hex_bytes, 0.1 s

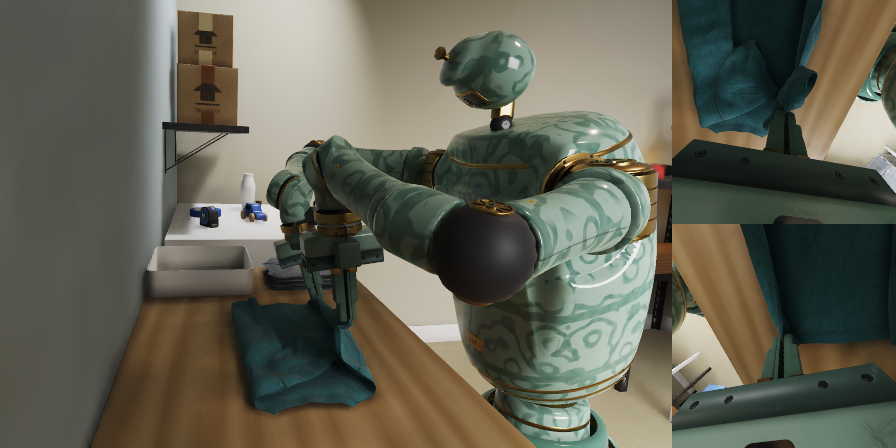R -26 301 970, 28 96 6, -93 28 -23, 3. L 27 244 700, 13 99 3, 96 -13 23, 3. Base. Camera 337, 1 16 99, 100 -5 0

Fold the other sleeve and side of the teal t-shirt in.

8018247FD87B8067F1FDD7FF78982D78E7FD801FC3800800800
